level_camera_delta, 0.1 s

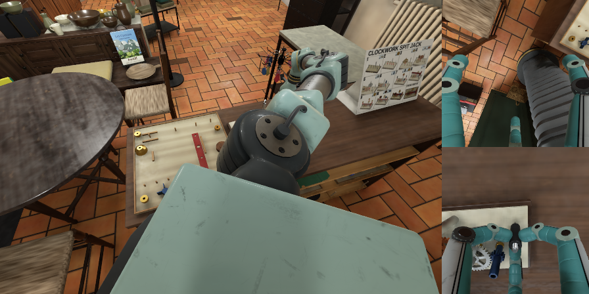R 313 590 684, 0 100 0, 97 0 -24, 11, tips 0 -14 132, 12 7 132, -12 6 132. L -458 277 21, 0 100 0, 32 0 95, 142, tips 0 82 147, 71 -41 147, -71 -41 147. Base. Head -71 53. Camera 651, 0 80 60, 100 0 0

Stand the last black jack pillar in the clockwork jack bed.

R500513501500500500489t500506497i493496495m506495496 L500500500500500500500
